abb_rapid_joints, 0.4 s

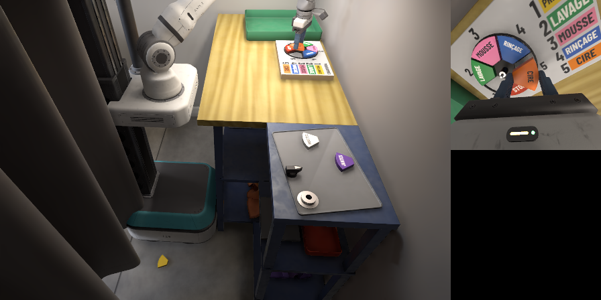R joints -32 47 71 0 62 62, 622 351 944, 0 0 -100, -49 -87 0, 50. Torso joints 493. Base. Camera 365 -912 1517, -5 70 -72, 100 6 0
MoveAbsJ [-32.0,47.1,70.9,0.0,61.9,61.6], vmax, fine, tool0;
g_MoveTo 50.4;
Set_torso [492.6];
Set_base [0.0,0.0,0.0];

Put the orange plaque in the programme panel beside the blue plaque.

MoveAbsJ [-32.0,49.1,72.1,0.0,58.6,61.5], vmax, fine, tool0;
g_MoveTo 45.5;
